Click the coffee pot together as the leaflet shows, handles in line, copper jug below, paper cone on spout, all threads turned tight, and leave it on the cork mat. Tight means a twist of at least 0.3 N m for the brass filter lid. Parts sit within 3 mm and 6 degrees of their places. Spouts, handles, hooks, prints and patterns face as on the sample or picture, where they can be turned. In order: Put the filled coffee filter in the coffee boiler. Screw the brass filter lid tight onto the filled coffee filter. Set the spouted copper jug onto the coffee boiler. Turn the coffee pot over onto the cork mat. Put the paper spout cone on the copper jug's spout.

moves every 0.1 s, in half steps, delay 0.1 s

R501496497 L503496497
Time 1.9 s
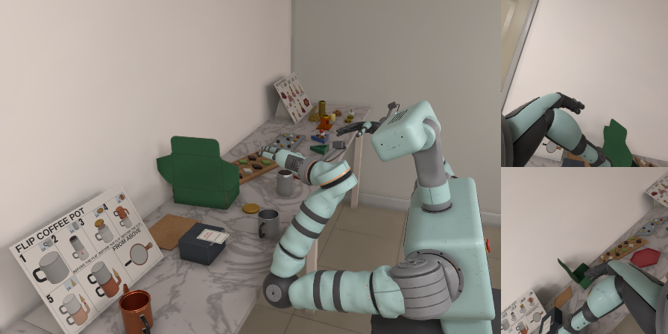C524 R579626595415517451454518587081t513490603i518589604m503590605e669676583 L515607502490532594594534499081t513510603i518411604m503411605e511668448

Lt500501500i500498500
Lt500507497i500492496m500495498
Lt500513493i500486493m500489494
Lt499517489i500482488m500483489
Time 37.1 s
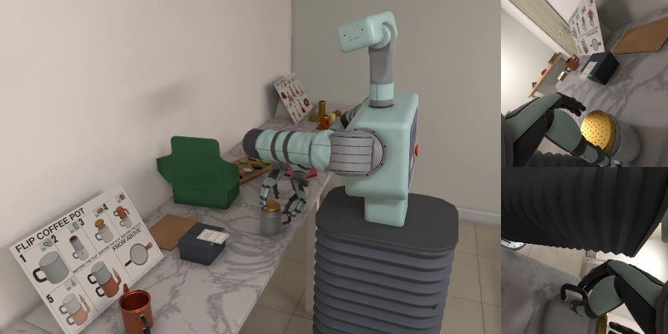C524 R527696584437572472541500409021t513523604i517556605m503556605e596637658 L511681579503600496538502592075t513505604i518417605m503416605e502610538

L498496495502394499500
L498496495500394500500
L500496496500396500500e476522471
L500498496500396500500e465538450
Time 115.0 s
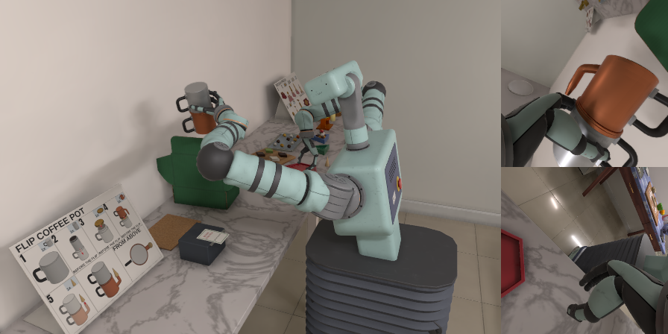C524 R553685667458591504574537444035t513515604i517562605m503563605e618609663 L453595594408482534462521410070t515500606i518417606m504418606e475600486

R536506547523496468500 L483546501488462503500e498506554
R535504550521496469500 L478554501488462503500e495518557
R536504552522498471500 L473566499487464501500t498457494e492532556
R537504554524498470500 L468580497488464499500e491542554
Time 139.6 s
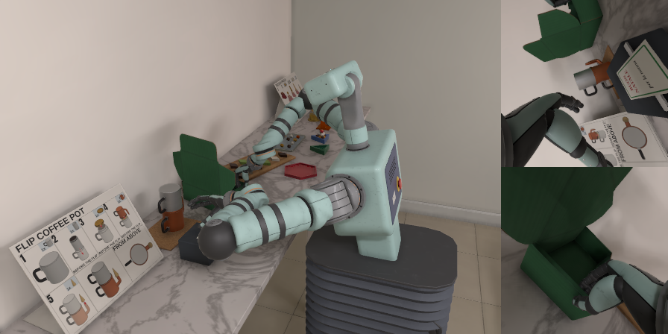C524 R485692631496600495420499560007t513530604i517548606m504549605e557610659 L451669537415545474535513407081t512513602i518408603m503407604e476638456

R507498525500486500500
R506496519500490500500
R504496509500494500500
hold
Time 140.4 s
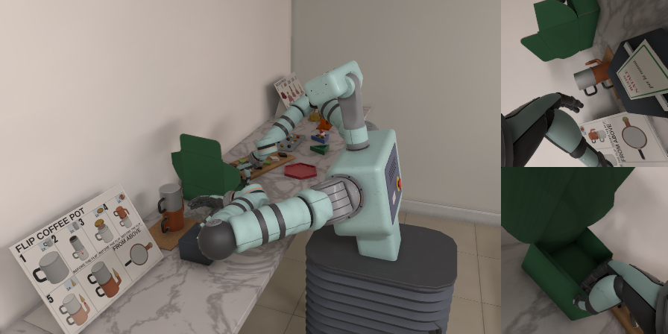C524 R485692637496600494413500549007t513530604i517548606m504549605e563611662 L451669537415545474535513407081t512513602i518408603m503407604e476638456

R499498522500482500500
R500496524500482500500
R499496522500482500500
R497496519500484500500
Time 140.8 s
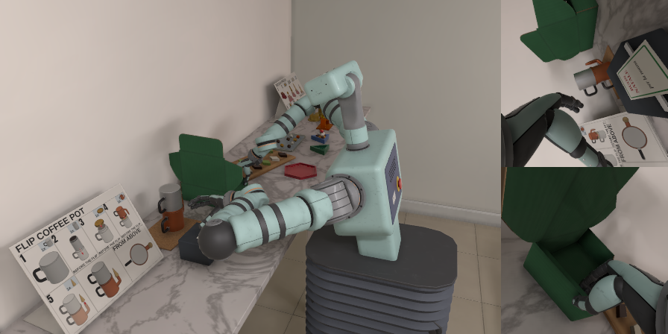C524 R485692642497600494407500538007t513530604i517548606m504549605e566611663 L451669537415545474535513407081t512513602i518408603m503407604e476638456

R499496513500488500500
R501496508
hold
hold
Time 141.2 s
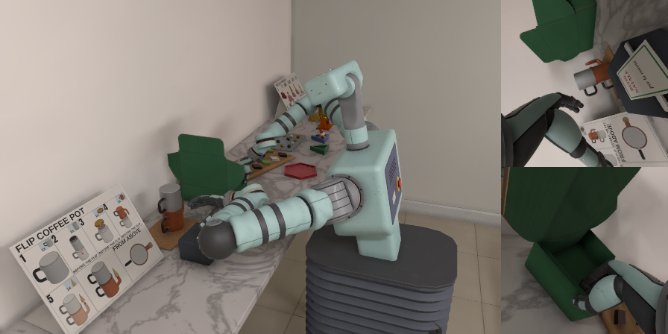C524 R484692645498600494405500531007t513530604i517549606m504549605e568611664 L451669537415545474535513407081t512513602i518408603m503407604e476638456

hold
hold
R501498497i500494498
R503498497
R503498497
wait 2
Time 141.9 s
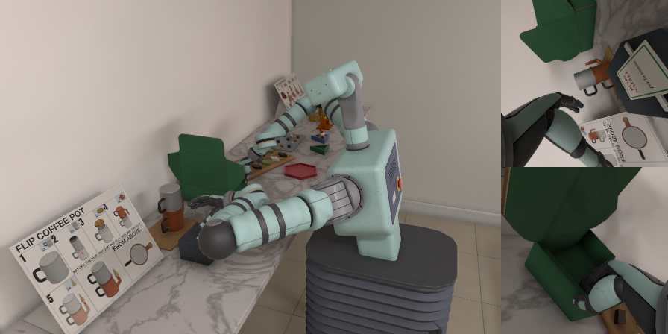C524 R484692645498600494405500531007t513529604i518549606m504549605e568611664 L451669537415545474535513407081t512513602i518408603m503407604e476638456

Rt500505499i500495499
Rt500502500i500498500
Rt500499500i500501500m500501500
Rt500499500m500502500
Rt500498499i500502499m500503500
Rt500498500i500503500m500503500
Rt500494500i500507500m500506500
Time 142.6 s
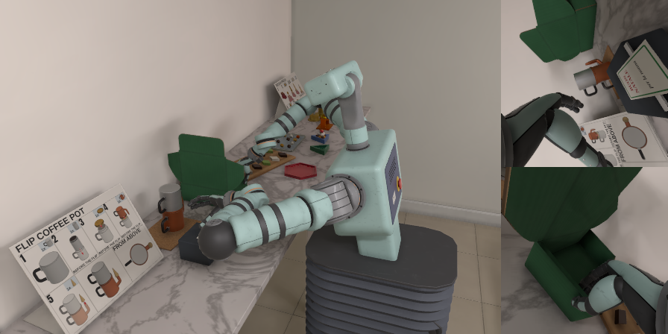C524 R484693645498600494405500531012t513527604i518551606m504552605e568611664 L451669537415545474535513407081t512513602i518408603m503407604e476638456

Rt500493500i500508500m500507500
hold
hold
hold
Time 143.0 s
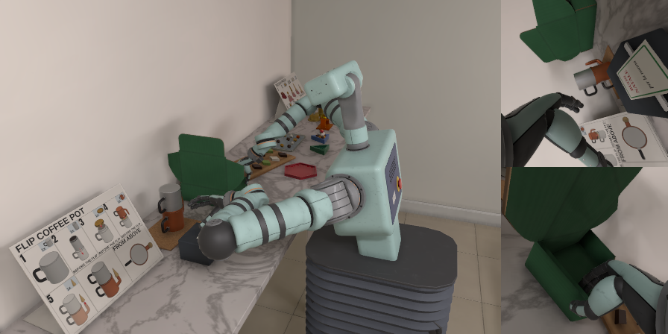C524 R484693645498600494405500531026t513521604i518559606m503559605e568611664 L451669537415545474535513407081t512513602i518408603m503407604e476638456

hold
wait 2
R502480499
R503462501
R507446506496500502500
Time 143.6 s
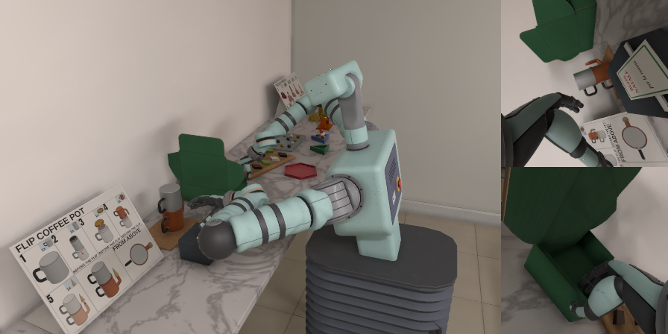C524 R484689645498600494405500531026t513520604i518559606m503559605e569609664 L451669537415545474535513407081t512513602i518408603m503407604e476638456

R513440518490502502500
R526452543483504506500
R540468565475508507500
R543480573471508509500
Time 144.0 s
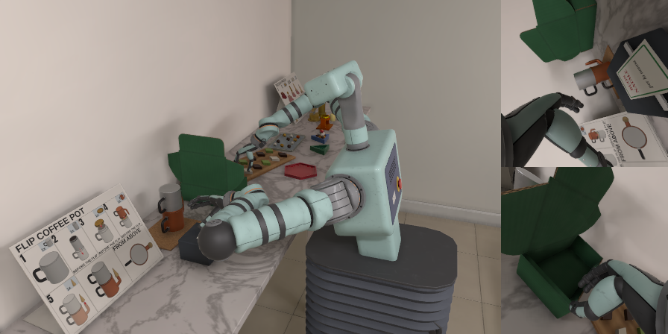C524 R490679653494598481406501534026t513520604i518559606m503559605e582607666 L451669537415545474535513407081t512513602i518408603m503407604e476638456

R539486568471508509500
R533490553476506506500
R524492540483504506500
R513494520
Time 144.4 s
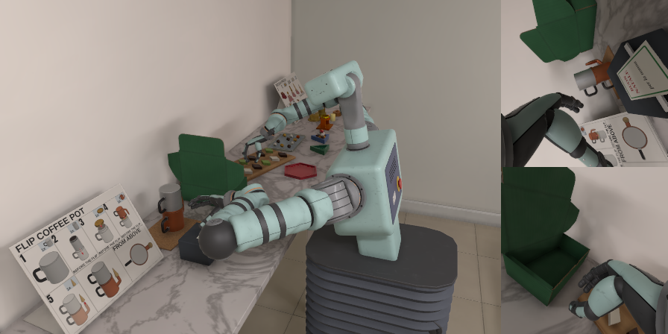C524 R496677666487593464408502538026t513520604i518559606m503559605e593611668 L451669537415545474535513407081t512513602i518408603m503407604e476638456

hold
R501496497500500500500
hold
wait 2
Rt512504501i500508500m500504502
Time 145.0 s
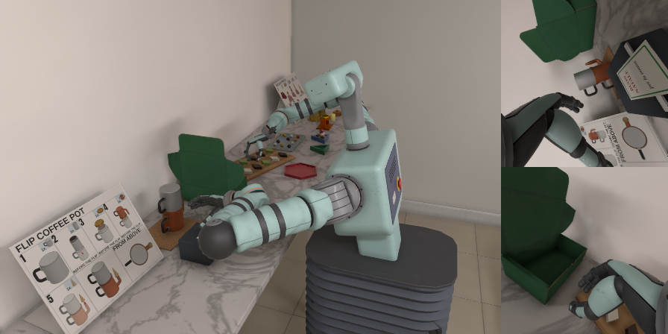C524 R497677666487592463408502539026t513520604i518559606m503559605e594611668 L451669537415545474535513407081t512513602i518408603m503407604e476638456

Rt533521494i502529497m500522504
Rt542538481i503548487m500549496
Rt530550467i504547481m500559482
Rt502551462i503532480m500542482
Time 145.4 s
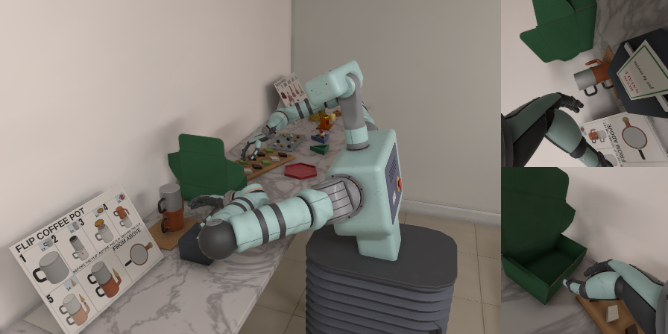C524 R497677666487592463408502539038t557553589i521604596m503604603e594611668 L451669537415545474535513407081t512513602i518408603m503407604e476638456

Rt491533474i502515487
Rt492514489i500501498m500508493
Rt496502500i501499501m500497502
Rt495494508i501491507m500458516
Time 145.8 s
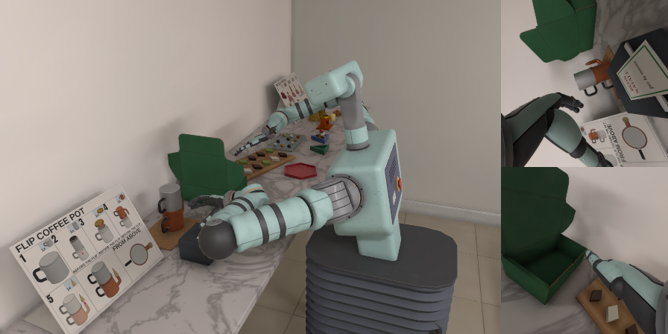C524 R497677666487592463408502539022t551585564i522614589m503624590e594611668 L451669537415545474535513407081t512513602i518408603m503407604e476638456

Rt489488513i502487509m501418499
Rt482484513i502483510m501420464
Rt483486510i501487506m501452451
Rt488494502i501493502m500487467
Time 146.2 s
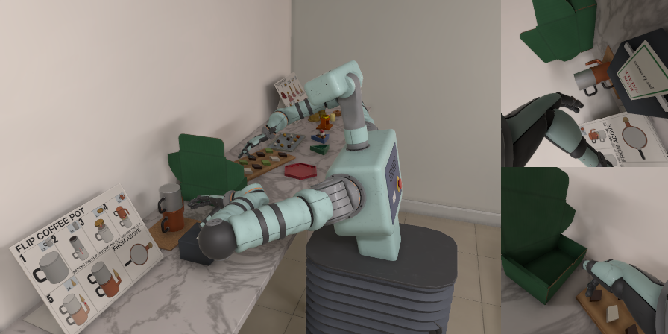C524 R497677666487592463408502539000t533570579i524594602m504535569e594611668 L451669537415545474535513407081t512513602i518408603m503407604e476638456

Rt494496500i500495501m500499488
Rt498498500i501501499m500500494
Rt499499500i501503498
R498492495496502502500t500499500m500500497
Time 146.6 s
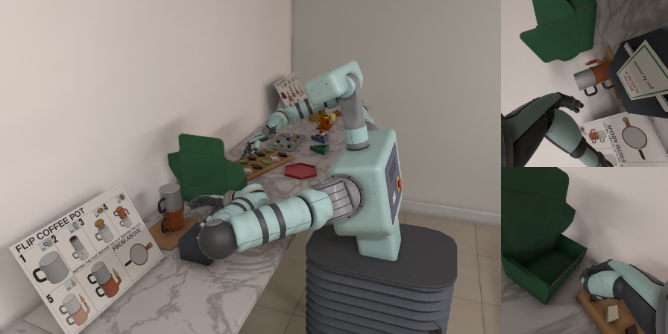C524 R497677666487592463408502539000t528566580i524588605m504533555e594611668 L451669537415545474535513407081t512513602i518408603m503407604e476638456

R485484485487508506500
R470470472474514511500i500504498
R454456461462522517500
R439438453448528521500
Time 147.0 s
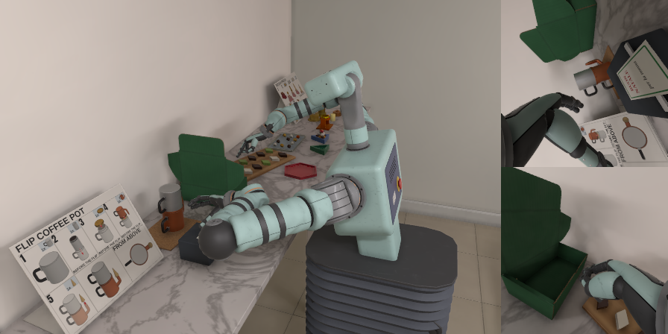C524 R490671661475582449412503548000t528566580i524589604m504533554e591612668 L451669537415545474535513407081t512513602i518408603m503407604e476638456

R431422448433534526500
R425406446417538526500
R424390453402542526500
R427382465386546525500
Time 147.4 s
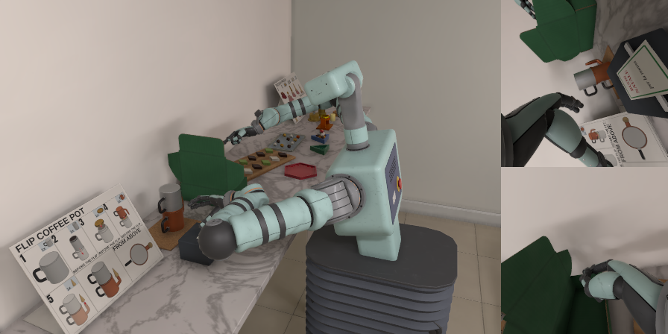C524 R474653650449543425424519562000t528566579i524589604m504533554e587613668 L451669537415545474535513407081t512513602i518408603m503407604e476638456

R433380482374546521500
R442386502363546517500
R453402523350544512500
R467428539342542509500e470546502
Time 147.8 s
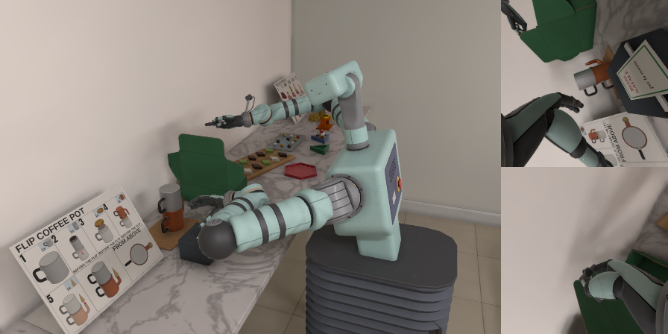C524 R458623651422456456440572534000t528566580i524589604m504533554e579619669 L451669537415545474535513407081t512513602i518408603m503407604e476638456

R478460549338540505500e470548500
R487494550337534498500e469550499
R496522539337530494500e475552498
R504548524337528488500e474552496
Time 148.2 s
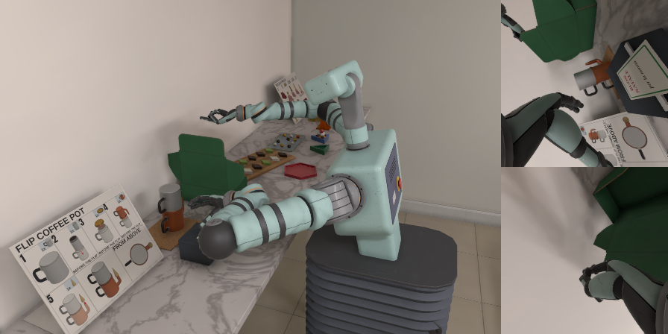C524 R454621664420458543440565454000t528566580i524589604m504533554e574629669 L451669537415545474535513407081t512513602i518408603m503407604e476638456

R512572512337530483500e480552496
R517588503342530481500e487554495
R521586493353530480500e490552493
R526578480367530481500e495548494
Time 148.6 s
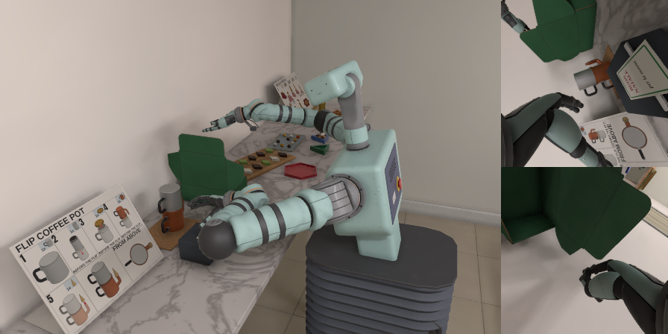C524 R458642666435542563429496429000t528566580i524589604m504533554e572640668 L451669537415545474535513407081t512513602i518408603m503407604e476638456

R527562473384526480500e497544493 L502498499
R525546472401522479500e497538493
R524534474418518482500e498532495
R520522476436514485500e498526495
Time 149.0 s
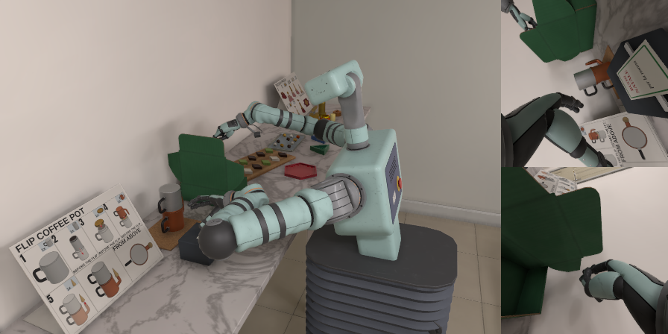C524 R464655659453586520416463461000t528566580i524589604m504533554e572649667 L451669537415545474535513407081t512513602i518408603m503407604e476638456

R514510483456510489500e498518495
R509504490475506494500e497510497
R505500496490502498500e495506498
hold
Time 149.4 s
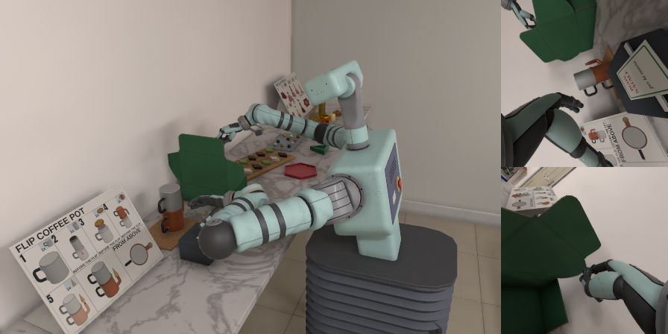C524 R466658656459591502412461474000t528566580i524589604m504533554e572651666 L451669537415545474535513407081t512513602i518408603m503407604e476638456

hold
hold
R504504494503488497500
R504514489505474491500
R501518488506468489500
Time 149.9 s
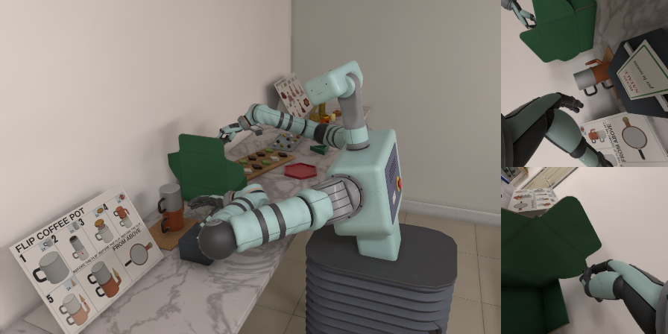C524 R466659656461592500413463468000t528566580i524589604m504533554e571651666 L451669537415545474535513407081t512513602i518408603m503407604e476638456

R501516488506466489500
R503516488506466489500
R504516485506466489500
R502518486506468489500
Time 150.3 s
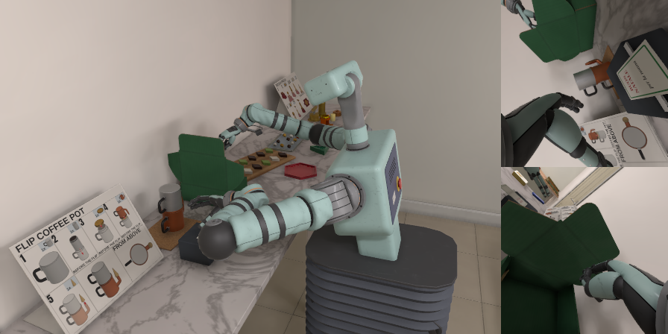C524 R466664653469595496421472445000t528566580i524589604m504533554e565651664 L451669537415545474535513407081t512513602i518408603m503407604e476638456

R502516486506468489500
R502516486506466489500
R502518486506466489500
R503518488507466490500
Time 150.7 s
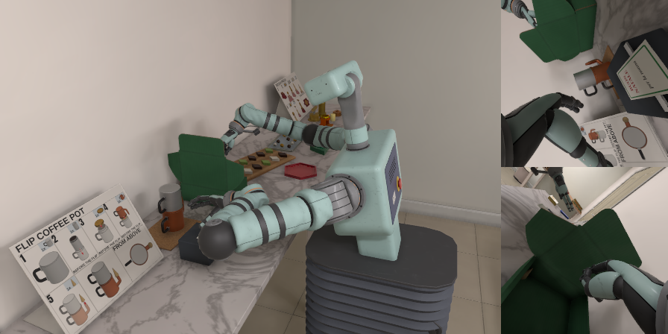C524 R467669650479598493436481425000t528566580i524589604m504533554e556649660 L451669537415545474535513407081t512513602i518408603m503407604e476638456

R503518488507466490500
R504518485506468489500
R503518483508468488500
R503518483508466488500
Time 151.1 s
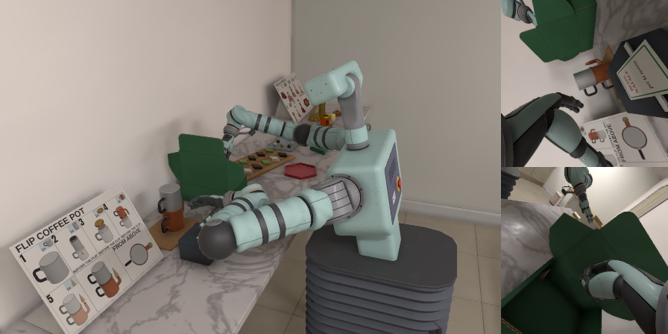C524 R467673647489599493457489411000t528566580i524589604m504533554e547647655 L451669537415545474535513407081t512513602i518408603m503407604e476638456

R503520483508466488500
R503524477507468490500
R503530468507470492500
R505534463508476494500
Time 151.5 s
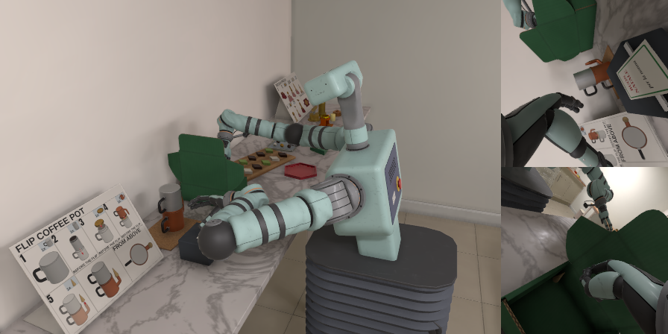C524 R468679643498600497481496402000t528566580i524589604m504533554e539645647 L451669537415545474535513407081t512513602i518408603m503407604e476638456

R504536465505484498500
R505534476503492501500
R506526489
R505512496500500500500
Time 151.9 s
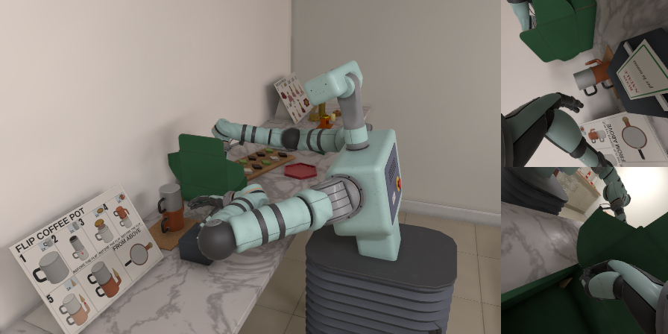C524 R468688637500600500491500400000t528566580i524589604m504533554e538650645 L451669537415545474535513407081t512513602i518408603m503407604e476638456

hold
hold
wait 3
R504496500
hold
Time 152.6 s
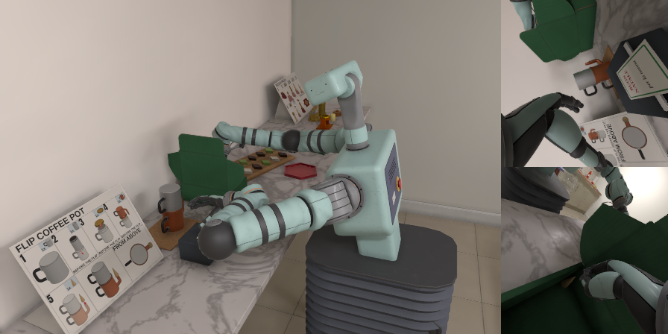C524 R468689637500600500491500400000t528566580i524589604m504533554e538650645 L451669537415545474535513407081t512513602i518408603m503407604e476638456

hold
hold
R505502496499500498500
R506510493
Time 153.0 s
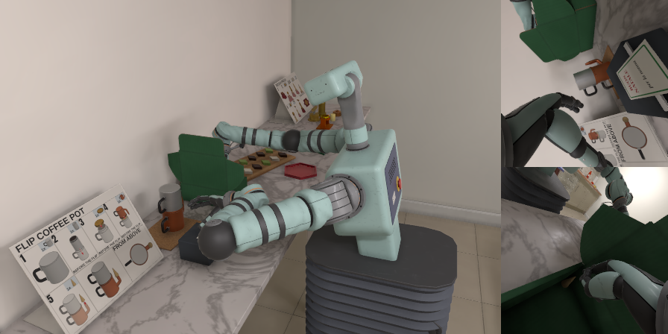C524 R468689637501600500491500400000t528566580i524589604m504533554e538650645 L451669537415545474535513407081t512513602i518408603m503407604e476638456

R507514490499500498500
R507514490498500496500
R506516493
R506518495
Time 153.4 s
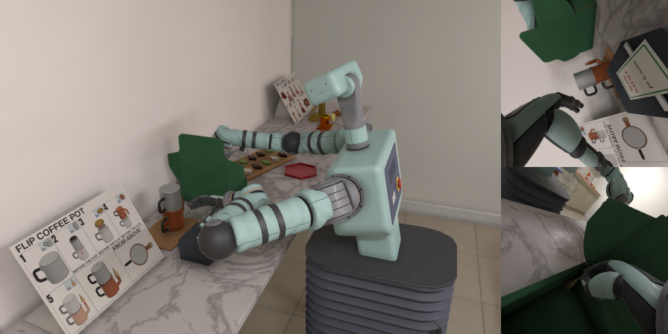C524 R469693635503600499491499400000t528566580i524589604m504533554e538652644 L451669537415545474535513407081t512513602i518408603m503407604e476638456

R505518496
R504516498
R504516498i501503498
R504516498i501503498
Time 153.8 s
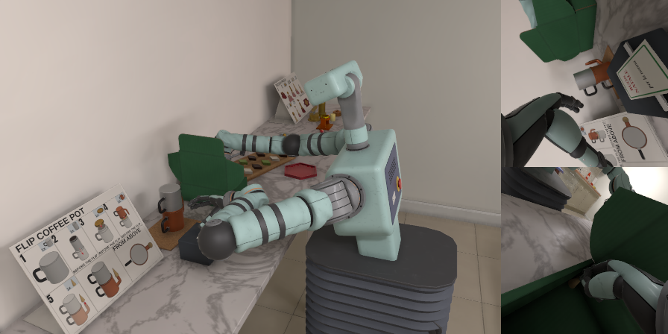C524 R469698635503600499491499400000t528566580i524589604m504533554e538655644 L451669537415545474535513407081t512513602i518408603m503407604e476638456

R504516498i501503498
R504514498i501504497
R504512498i501504496
R504508498i501505496
